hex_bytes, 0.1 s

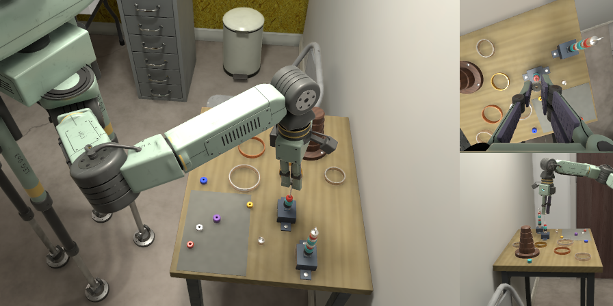R 149 720 534, 11 99 -6, -40 -1 -92, 17. Base. Camera 875, 1 77 64, 100 -1 0

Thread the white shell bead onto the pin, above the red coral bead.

7FB7FF828800800800E4D800800800
